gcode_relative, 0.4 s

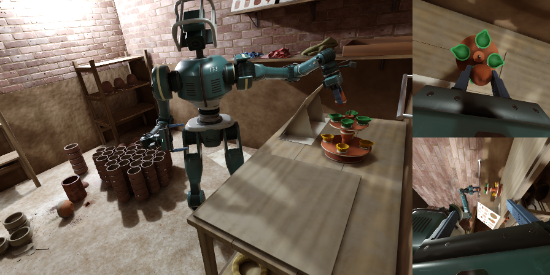R 234 -127 184, 19 98 11, 35 4 -93, 110. L 253 623 284, 25 30 -92, 81 -59 2, 43. Base. Camera 1267 54 655, -90 -6 -43, 0 99 -13

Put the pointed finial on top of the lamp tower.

T2 G91 G1 X-3.5 Y9.7 Z2.5 A0.2 B-0.1 C1.1 S32.8
